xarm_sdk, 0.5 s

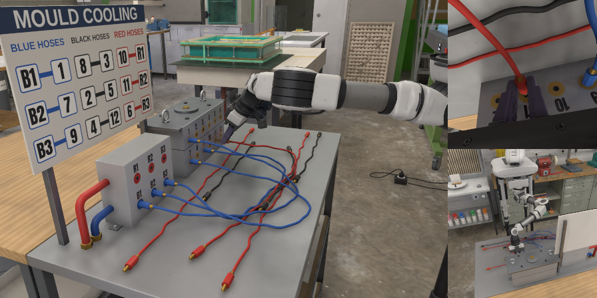R 855 -165 53, 50 1 -86, 0 100 1, 14. Base. Camera 424 891 489, 35 -85 -38, -93 -38 -2
arm.set_servo_cartesian([855.4, -164.9, 53.0, 179.0, 30.2, 179.6])
arm.set_gripper_position(112)
base.move(0.0, 0.0, 0.0)

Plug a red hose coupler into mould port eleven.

arm.set_servo_cartesian([860.4, -165.0, 53.1, 179.0, 30.2, 179.6])
arm.set_gripper_position(0)
base.move(0.2, 0.0, 0.0)
